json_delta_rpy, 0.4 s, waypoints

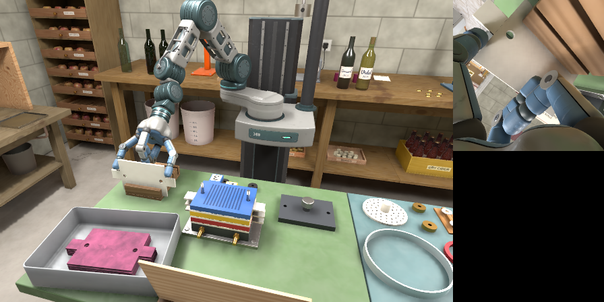R 517 -301 92, 81 -2 -59, 3 100 0, 140, tips 0 -80 157, -23 0 97, 0 80 157, 14 0 130. Base. Camera 1117 77 510, -86 -19 -48, -22 98 1

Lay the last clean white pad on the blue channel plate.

{"arm": {"position": {"x": 0.0, "y": -0.1, "z": 3.9}, "grip": 0.77, "thumb": {"thumb_x": 0.0, "thumb_y": 4.0, "thumb_z": 1.3}, "index": {"index_x": -0.8, "index_y": 0.0, "index_z": 1.3}, "middle": {"middle_x": 0.0, "middle_y": -12.0, "middle_z": 0.3}, "ring": {"ring_x": 2.3, "ring_y": 0.0, "ring_z": -2.3}}}
